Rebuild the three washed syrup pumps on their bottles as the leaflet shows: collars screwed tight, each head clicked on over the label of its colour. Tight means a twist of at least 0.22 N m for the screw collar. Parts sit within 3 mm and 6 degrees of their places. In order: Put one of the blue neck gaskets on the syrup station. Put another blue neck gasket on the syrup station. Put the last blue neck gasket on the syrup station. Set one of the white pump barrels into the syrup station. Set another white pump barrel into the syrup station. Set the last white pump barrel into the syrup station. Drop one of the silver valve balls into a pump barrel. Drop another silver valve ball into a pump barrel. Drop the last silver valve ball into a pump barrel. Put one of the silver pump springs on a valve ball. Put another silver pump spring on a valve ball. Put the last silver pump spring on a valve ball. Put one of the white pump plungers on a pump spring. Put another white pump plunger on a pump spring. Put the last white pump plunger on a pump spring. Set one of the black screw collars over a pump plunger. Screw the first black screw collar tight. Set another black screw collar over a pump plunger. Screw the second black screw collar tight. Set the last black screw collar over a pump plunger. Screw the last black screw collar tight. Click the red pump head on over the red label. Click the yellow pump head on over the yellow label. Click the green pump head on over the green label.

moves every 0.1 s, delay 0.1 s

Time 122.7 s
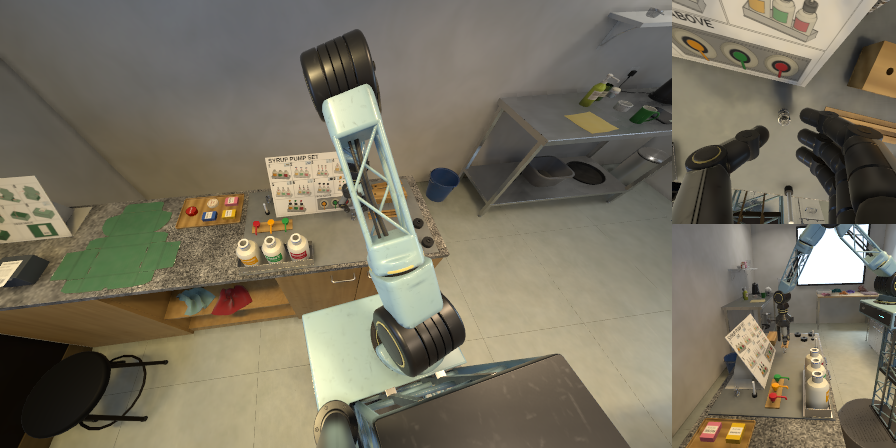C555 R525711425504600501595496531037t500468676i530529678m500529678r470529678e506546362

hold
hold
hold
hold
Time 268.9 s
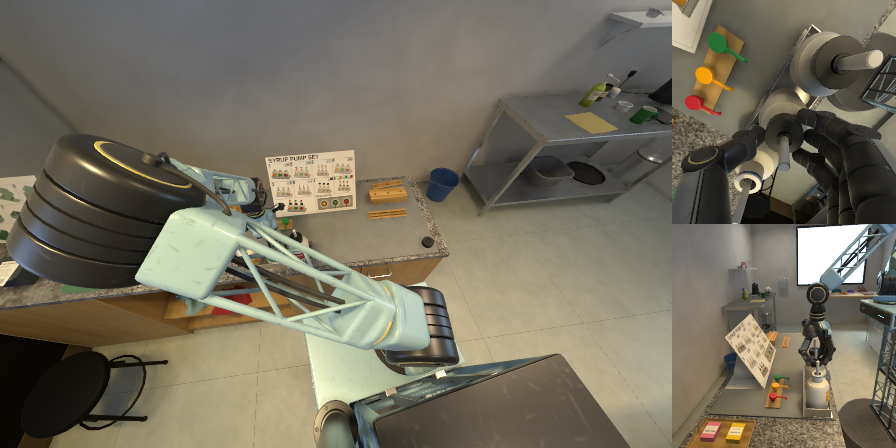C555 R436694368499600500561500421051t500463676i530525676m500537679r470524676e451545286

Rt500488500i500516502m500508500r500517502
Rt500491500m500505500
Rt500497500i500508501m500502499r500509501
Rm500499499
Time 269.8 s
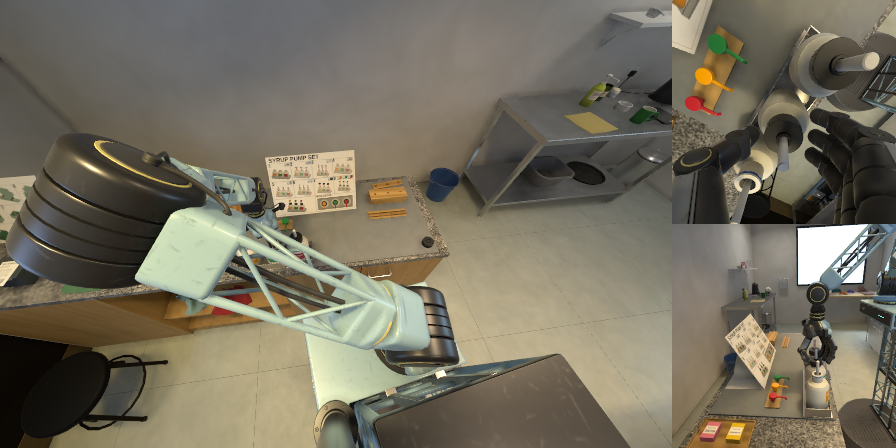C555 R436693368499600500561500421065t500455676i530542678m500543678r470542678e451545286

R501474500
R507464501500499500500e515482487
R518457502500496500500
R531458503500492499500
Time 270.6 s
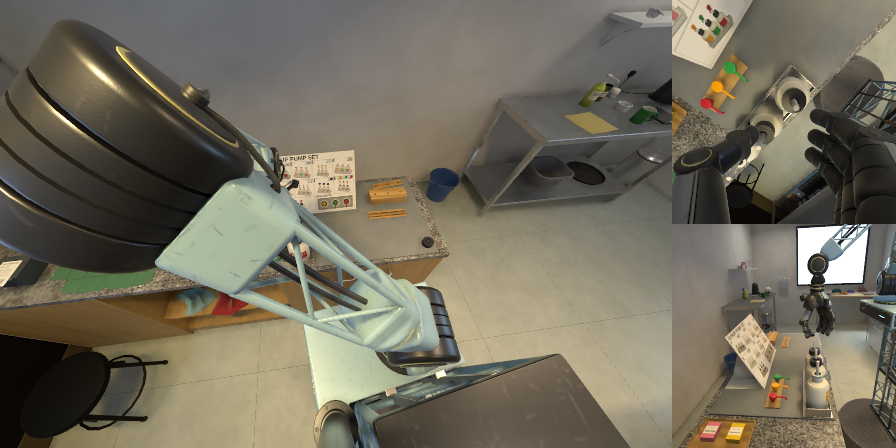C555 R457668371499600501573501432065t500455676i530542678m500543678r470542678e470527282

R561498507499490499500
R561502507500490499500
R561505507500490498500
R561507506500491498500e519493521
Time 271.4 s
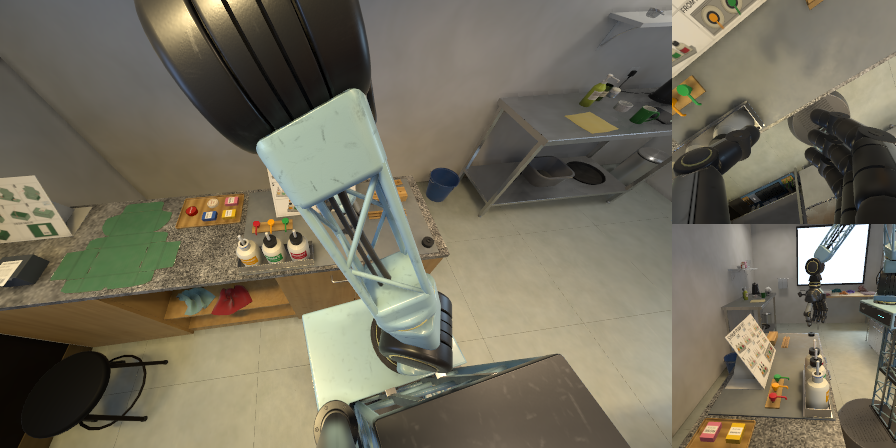C555 R508671377500600500590500455065t500455676i530542678m500543678r470542678e492515300

R549512505500493499500e513501527
R547511505500493499500
R546511505500493499500
R544511504500494499500
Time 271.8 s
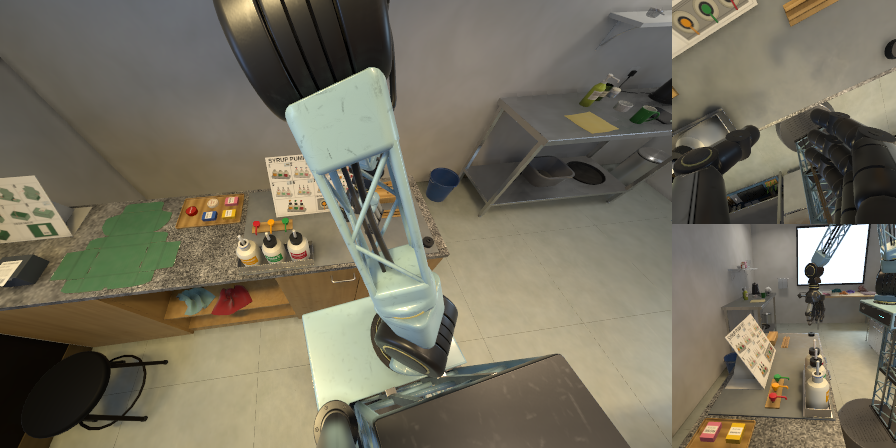C555 R528676379501600500594499465065t500455676i530542678m500543678r470542678e499516311

R543512504500494499500e507508528
R547514505501493499500e495516533
R551516506501492499500e489524540
R554517506500492499500e489530546
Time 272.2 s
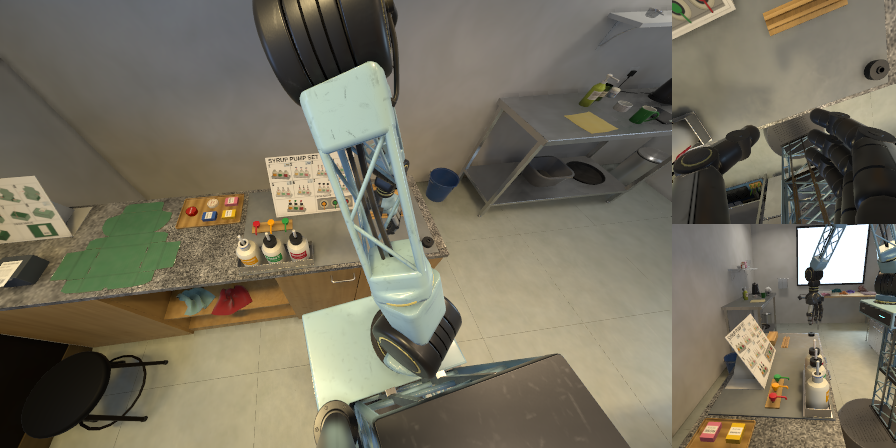C555 R548682381502600500597499475065t500455676i530542678m500543678r470542678e502520324

R555518506500492499500e490535549
R552518506500492499500e502532547
R547517505500492499500e519522541
R545516504500493500500e530514535
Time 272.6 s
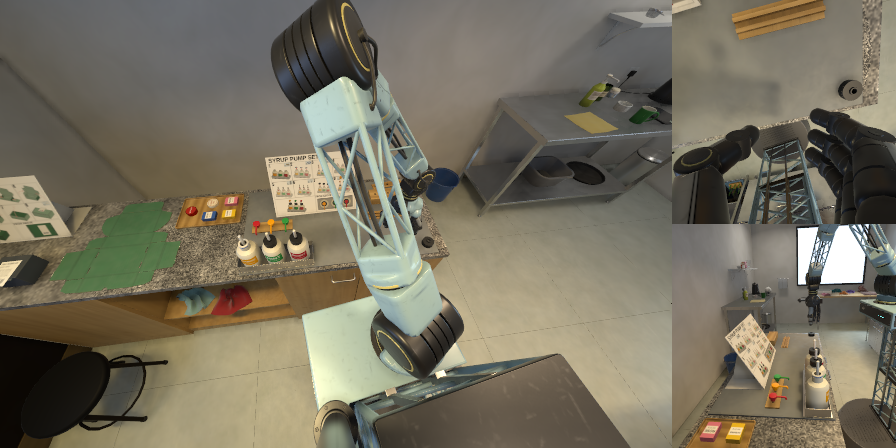C555 R570689383502600500599498487065t500455676i530542678m500543678r470542678e501533344

R545518504501493500500e536513533
R545519505501492499500
R546520505500491499500
R548522505500491499500
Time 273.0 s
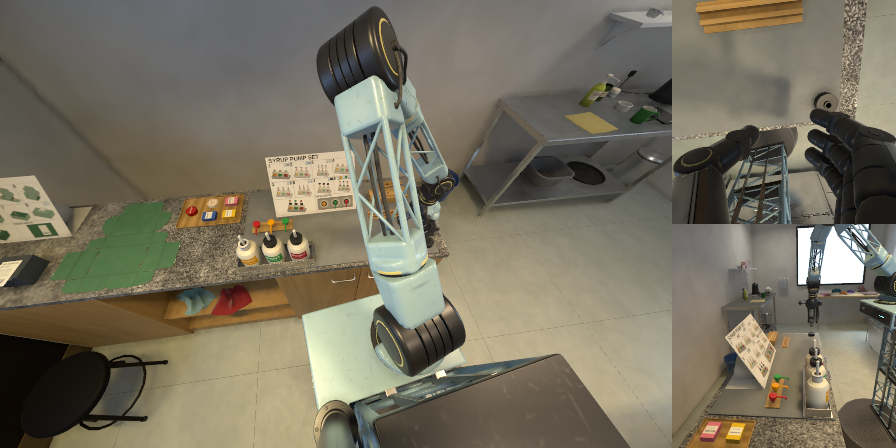C555 R589697386502600500600498498065t500455676i530542678m500543678r470542678e515539359

R547524505500491499500e542521528
R541525504501491499500e539521525
R532525503501492500500
R521524502501495500500
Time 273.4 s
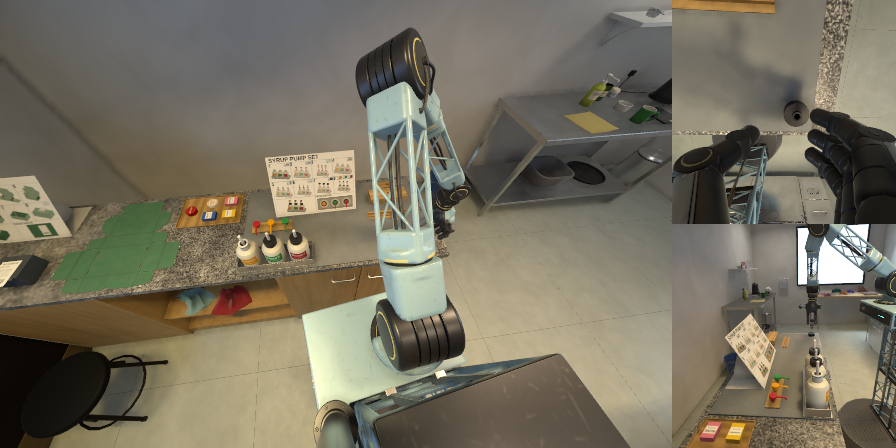C555 R608708388503600500599497512065t500455676i530542678m500543678r470542678e532548371

R511521501
R503515500
R500508500500500499500
R500503500
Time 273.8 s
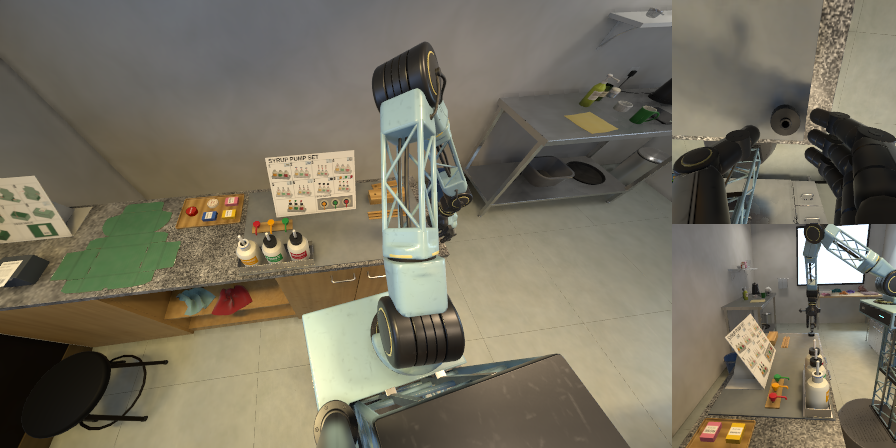C555 R612716388503600501599497515065t500455676i530542678m500543678r470542678e541554377

R500501500
hold
hold
hold
R500505501
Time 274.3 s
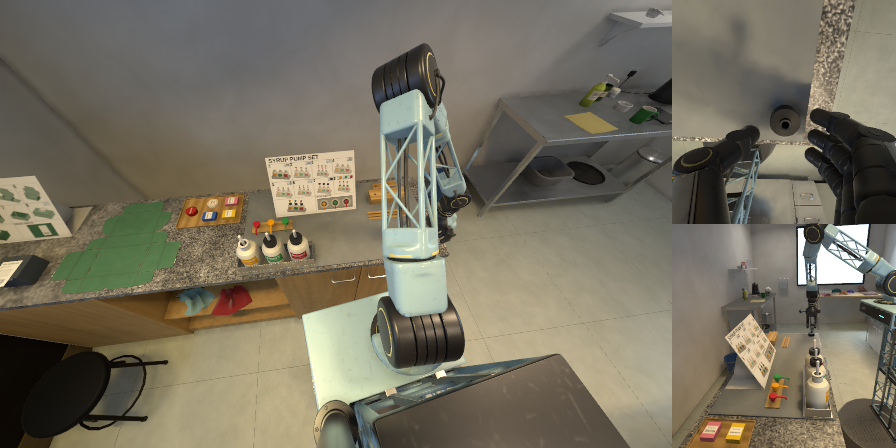C555 R612716388503600501599497515065t500455676i530542678m500543678r470542678e541555377

R501512501
R501520500
R501523500e510516510
R501520500e508514508
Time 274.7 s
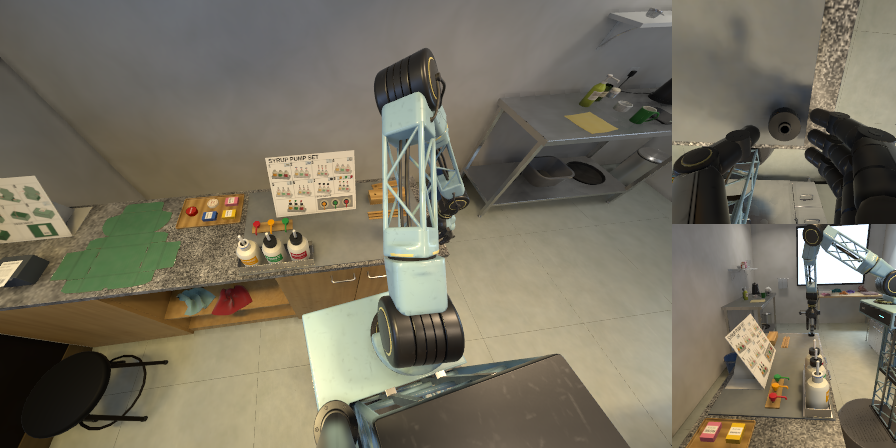C555 R612721388503600500599497515065t500455676i530542678m500543678r470542678e543558379

R500513500e506509505
R500506499e504503502
Re502500501
hold
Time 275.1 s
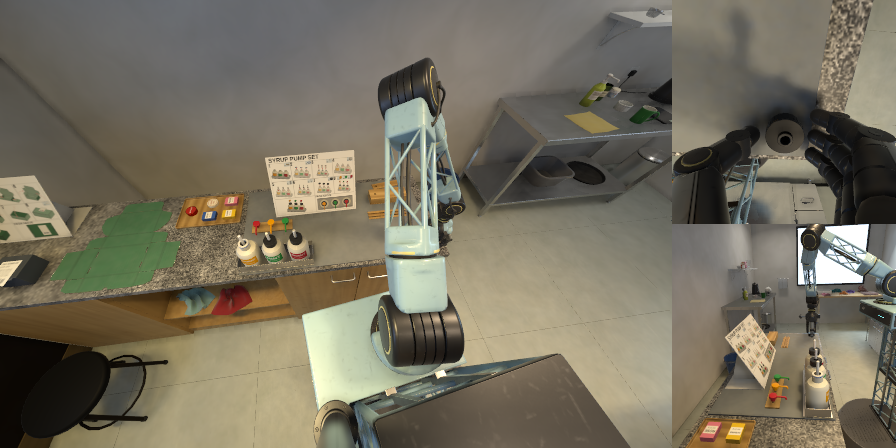C555 R612727388503600500599497515065t500455676i530542678m500543678r470542678e546562382

hold
Rt500502500i500498500m500498500r500498500
Rt500505500i500495500m500495500r500495500
Rt500508500i500492500m500492500r500491500
Rt500511500i500489500m500489500r500489500
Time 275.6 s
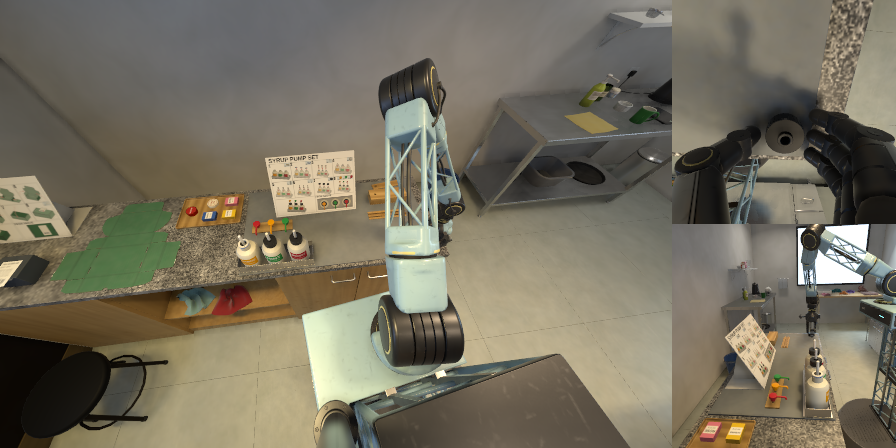C555 R612727388503600501599496515060t500457676i530540678m500540678r470540678e546562382

Rt500512500i500489500m500489500r500489500
Rt500503500i500499500m500498500r500499500
Rt500505498i500500499m500497499r500500499
Rt500508497i500500499m500495498r500499499
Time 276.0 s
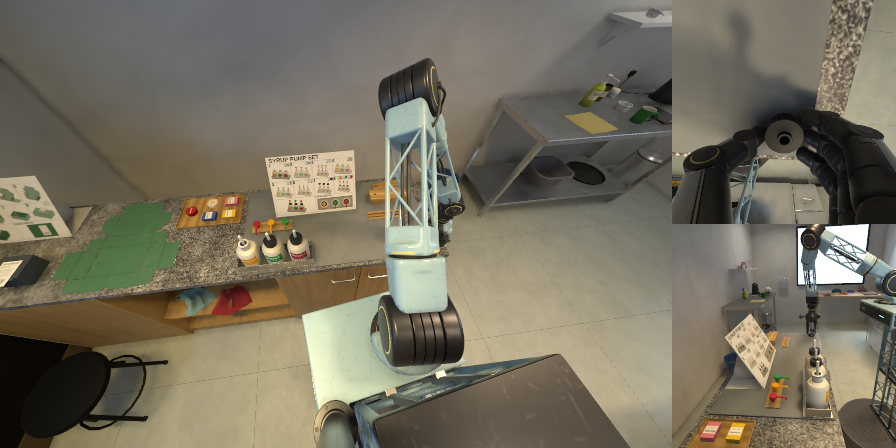C555 R612727388503600501599496515048t500464676i530531678m500535679r470531678e546562382

R500500500i500498499
R500495500t500508498i500496499m500491498r500496499
R499489499500499500500t500507499i500497500
R495481499500494500500m500490498r500498500
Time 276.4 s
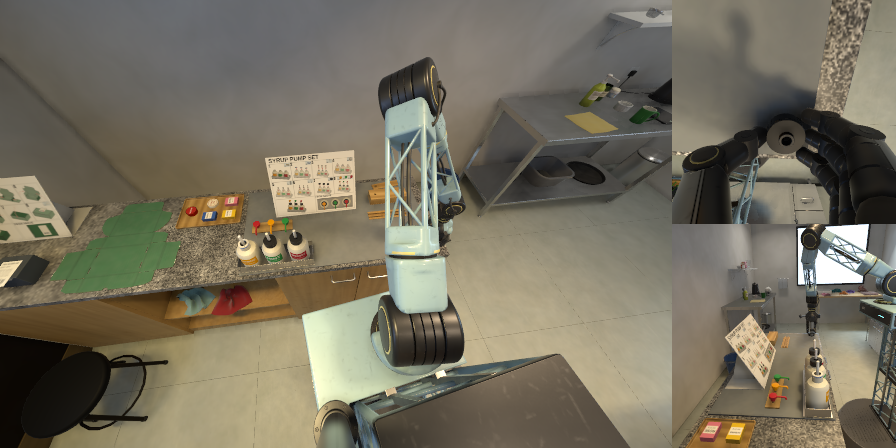C555 R612726388503600501599497515046t500467675i530529677m500536678r470528677e546562382

R489476498500487500500m500489498
R479473498499476500500t500507499i500499500r500499500e483472480
R469474495498466500500i500498500e481469476
R460474495498459500500e480466471
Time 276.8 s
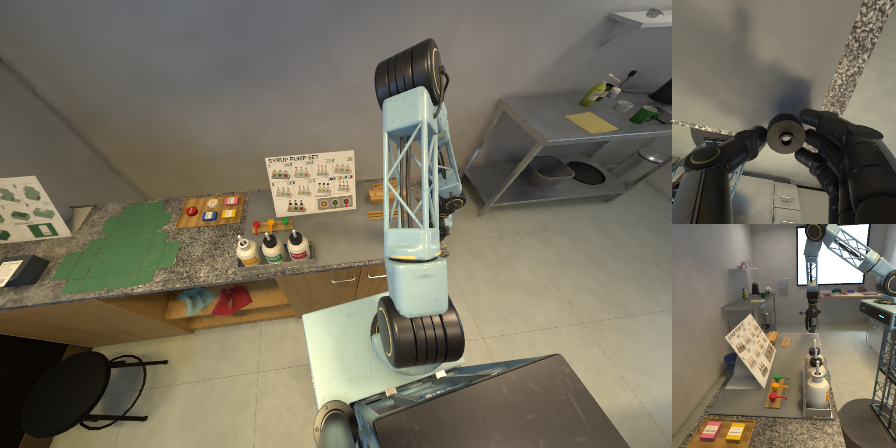C555 R606716387503600501592496540046t500467675i530528677m500536678r470527677e541552376

R456474493498457500500e479465468
R453475493498458500500e478467466
R449477493498459500500e478469465
R448479493498459500500e477472464
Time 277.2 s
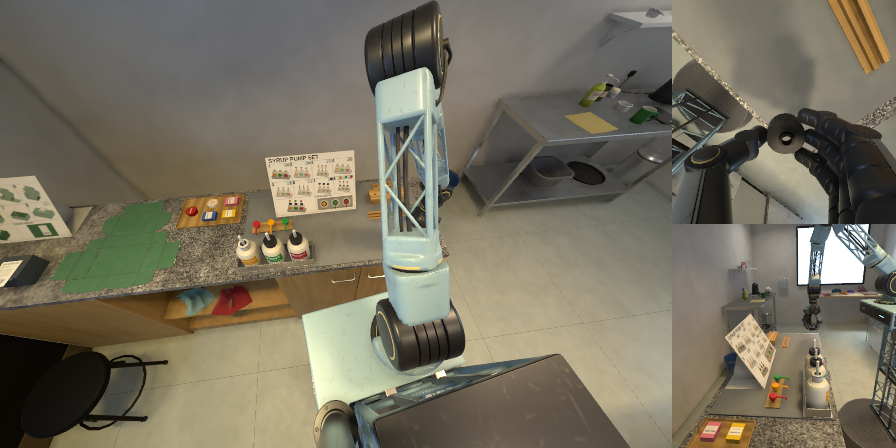C555 R587705385504600501552497586046t500467675i530526677m500536678r470527677e533537362

R448479493498460500500
R447480493497461501500
R447481492497462501500t500508498m500488498r500498500
R448482492498462500500
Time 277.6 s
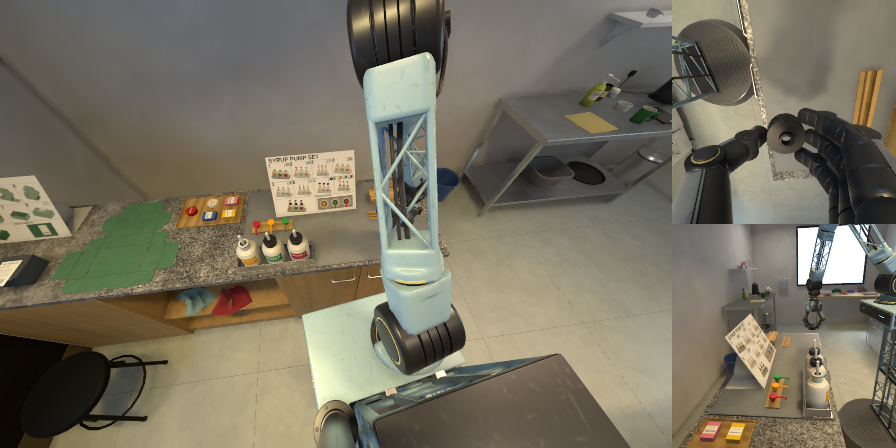C555 R565696381503600501495500600046t500467675i530526677m500536678r470527677e524526346

R448482493498462500500e481483465
R446483493498463500500e482486466
R446484493498463501500e485487467
R447484493498463501500e489488469
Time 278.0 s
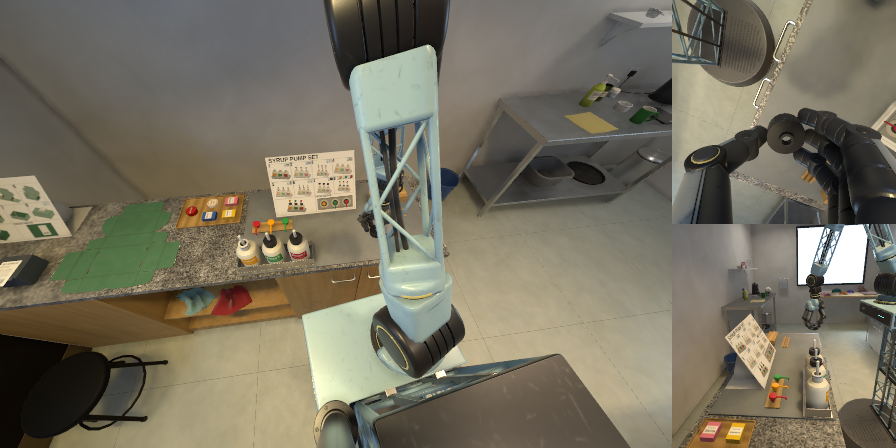C555 R542689378504600500443502582046t500467675i530526677m500536678r470525677e517518331

R447484493498463501500
R446485493498463500500
R446485493498463500500
R446485492498464501500
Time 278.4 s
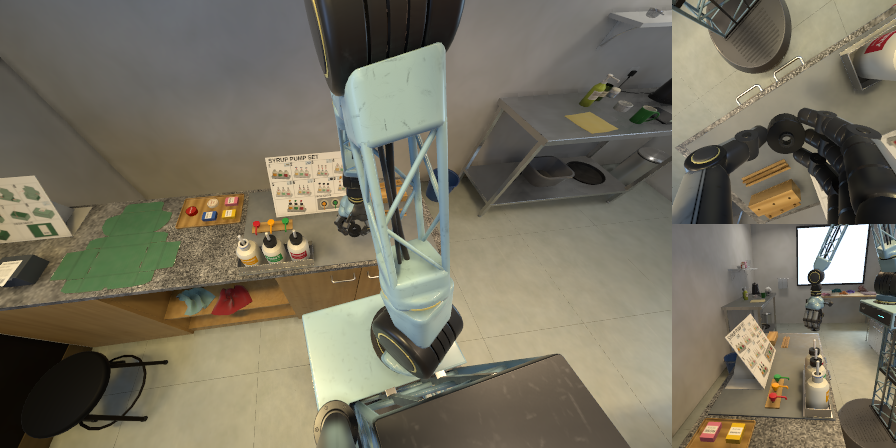C555 R519682375504600500408504539046t500467675i530526677m500536679r470525677e512514318

R446486492498464501500
R446486493498463501500e496496485
R445487493498463501500e494497487
R445487493498463501500
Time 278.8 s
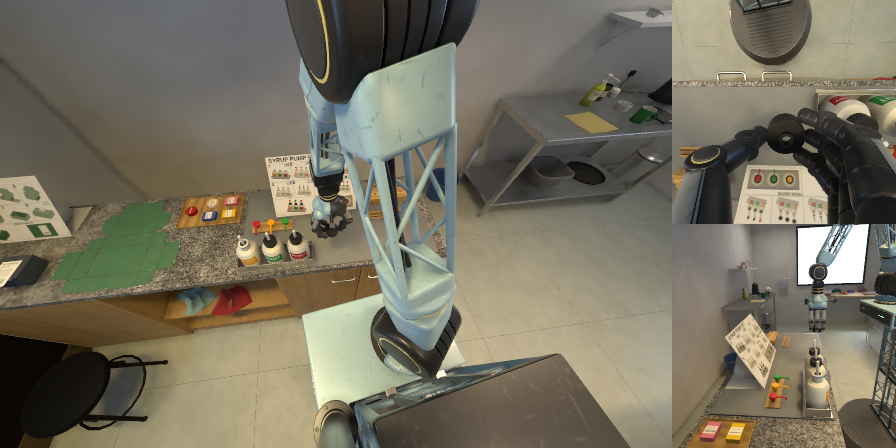C555 R496676371504600500401504486046t500467675i530526677m500536679r470525677e511511310

R446488492498463501500
R446488493498462502500
R445489493498462502500
R445489493498461501500
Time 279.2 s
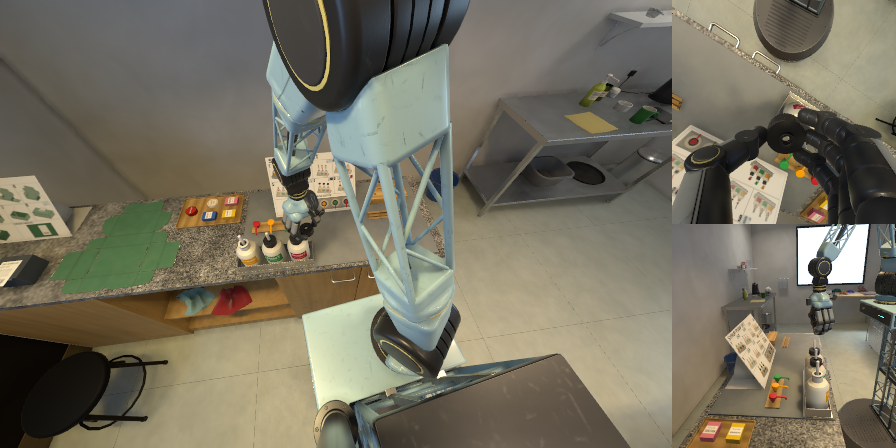C555 R473671368503600499424502436046t500467675i530526677m500536679r470525677e508511307

R445490492499461501500e487505501
R445491492499460501500e485506502
R444491492498460501500e485507505
R445492493498459501500e485509509
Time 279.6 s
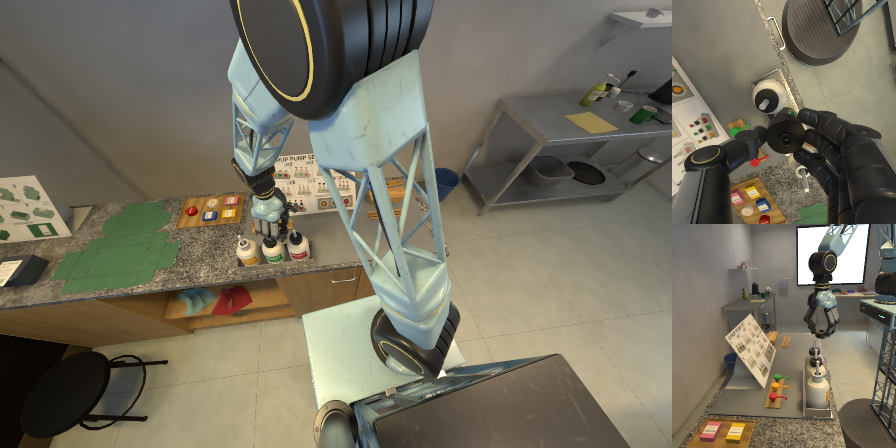C555 R450666365504600499472501404046t500467675i530526677m500536679r470525677e503513308

R446494493498458502500e485510511
R448495493498457502500e484511513
R450497493498457502500
R453499494498458501500
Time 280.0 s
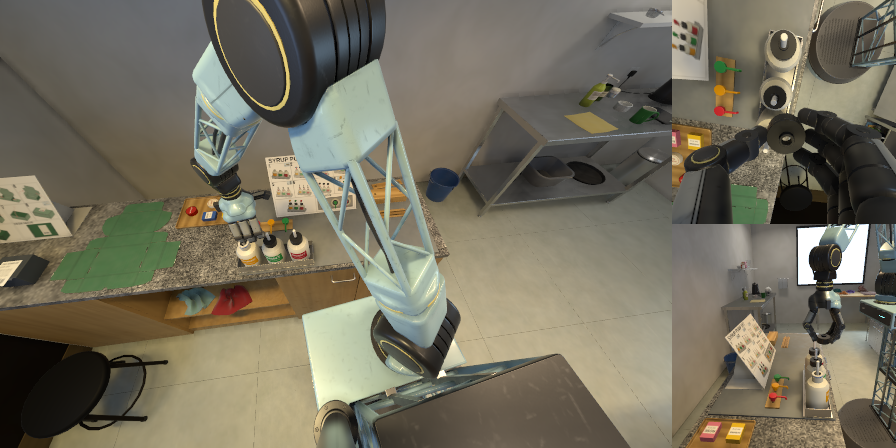C555 R427664361503600499534498406046t500467675i530526677m500536679r470525677e496517312

R458502494499459501500
R466505495499463502500e493514524
R475507496498468502500e500515532
R484511499499478501500e502515532
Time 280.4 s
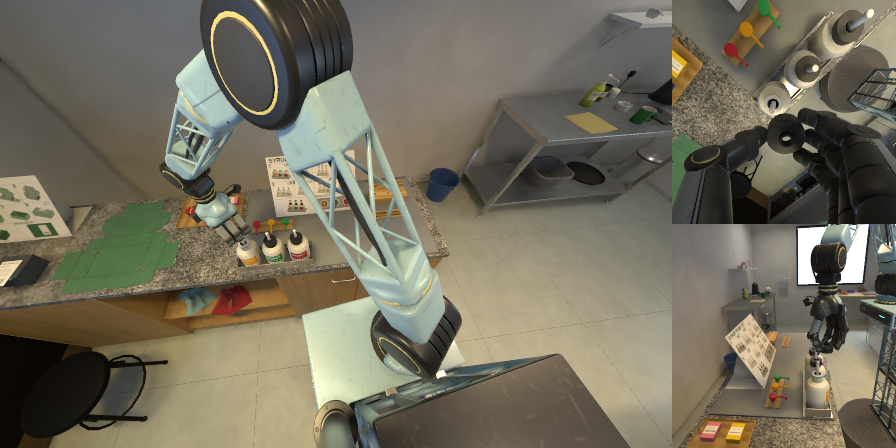C555 R411665359503600499580497440046t500467675i530526677m500536679r470525677e491523320

R489515499500488501500e500513526
R494515498500495501500e500510518
R499511499e501506511
Ri500499500m500487497
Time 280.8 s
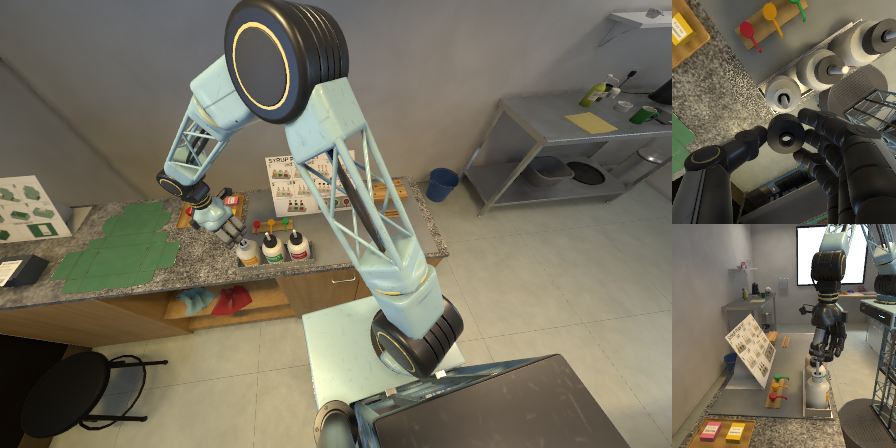C555 R406671358503600499589497454046t500467675i530526677m500536679r470525677e490529331

R501501500
hold
hold
hold
hold
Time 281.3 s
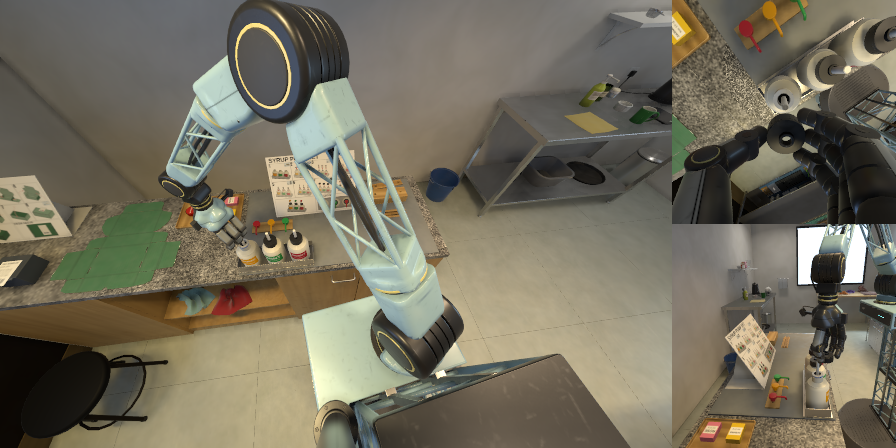C555 R406671358503600499589497454046t500467675i530525677m500536678r470525677e490530332

hold
R502501502
R503502505e504504510
R505505511499500499500e506508518
R507508515499500498500e506511522
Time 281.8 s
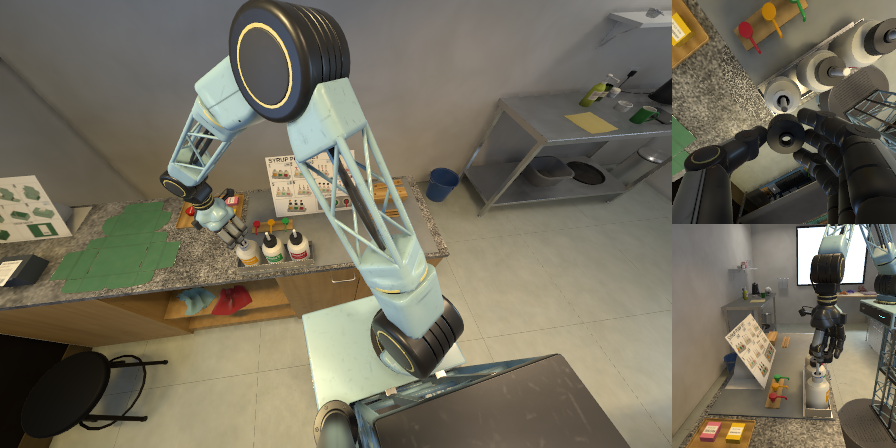C555 R407672359503600499589497454046t500467675i530525677m500536678r470525677e491530334

R507511514e506512523
R504512510e505512521
R502511506e503511517
R501510502e502509512
